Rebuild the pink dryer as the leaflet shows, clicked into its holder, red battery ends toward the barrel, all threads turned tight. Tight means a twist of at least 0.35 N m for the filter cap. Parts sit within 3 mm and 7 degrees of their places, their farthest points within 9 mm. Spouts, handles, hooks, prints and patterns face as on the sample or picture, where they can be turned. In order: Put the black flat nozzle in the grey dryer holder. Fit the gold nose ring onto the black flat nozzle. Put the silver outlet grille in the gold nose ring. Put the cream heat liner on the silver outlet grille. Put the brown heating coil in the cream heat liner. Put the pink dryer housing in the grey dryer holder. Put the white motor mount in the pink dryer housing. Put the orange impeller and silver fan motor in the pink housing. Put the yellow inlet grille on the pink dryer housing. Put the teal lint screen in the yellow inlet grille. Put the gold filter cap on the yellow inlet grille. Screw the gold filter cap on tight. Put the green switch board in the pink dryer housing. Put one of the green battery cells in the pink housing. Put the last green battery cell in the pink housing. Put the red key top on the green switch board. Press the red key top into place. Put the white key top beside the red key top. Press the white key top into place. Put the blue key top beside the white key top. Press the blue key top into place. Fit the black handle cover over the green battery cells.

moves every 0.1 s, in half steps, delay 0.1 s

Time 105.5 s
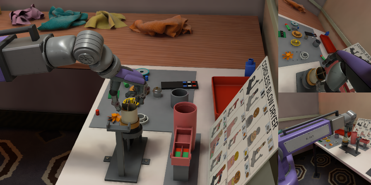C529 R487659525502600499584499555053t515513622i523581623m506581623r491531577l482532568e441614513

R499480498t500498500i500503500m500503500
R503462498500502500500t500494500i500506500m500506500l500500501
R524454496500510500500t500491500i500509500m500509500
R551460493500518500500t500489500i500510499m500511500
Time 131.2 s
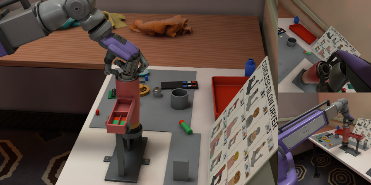C529 R485639524494600499599506487017t517522605i517575605m507533570r492529563l483531556e437596528

R499502498499500496500
R497502499498500489500
R494502499498500487500
R494502499498500487500
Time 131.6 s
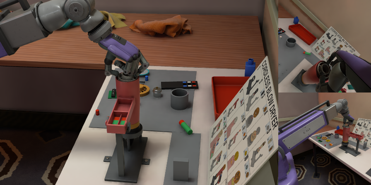C529 R486640524497600498599503487017t517522605i517574605m507533570r492529563l483531556e435598528

hold
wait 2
R499498498
hold
hold
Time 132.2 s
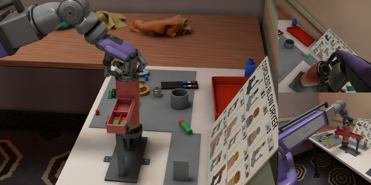C529 R485640525503600498599497487017t517522605i517575605m507533570r492529563l483531556e432599528

hold
R499502498t500504499i501496499
Rt500501500i500499500r500500499
Rt500499500i500501500r500501500
Rt500499501r499500500
